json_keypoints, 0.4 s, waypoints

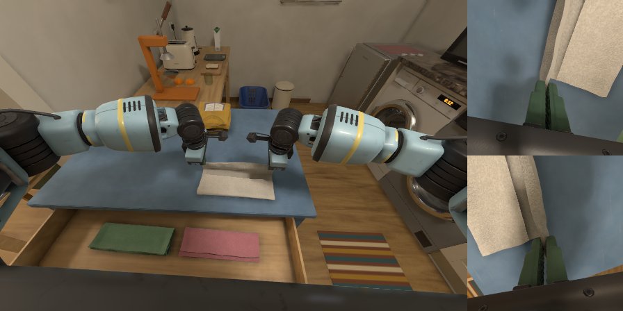R 548 -113 879, 18 0 -98, 98 -3 18, 6. L 556 138 880, 18 0 -98, -98 2 -18, 3. Base. Head 3 48. Camera 182 4 1335, 67 3 -74, 5 -100 0
{"right": {"points": [527.0, -112.9, 997.3, 535.7, -112.4, 876.9, 560.9, -113.2, 881.5]}, "left": {"points": [533.7, 137.7, 998.1, 544.4, 137.9, 878.0, 566.6, 137.5, 882.1]}, "base": [0.0, 0.0, 0.000], "head": [0.052, 0.838]}

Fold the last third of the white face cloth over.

{"right": {"points": [488.7, -112.4, 995.8, 505.9, -112.1, 876.2, 532.1, -112.9, 883.1]}, "left": {"points": [497.4, 138.4, 995.7, 519.2, 139.1, 877.3, 538.5, 138.7, 882.5]}, "base": [0.0, 0.1, 0.000]}
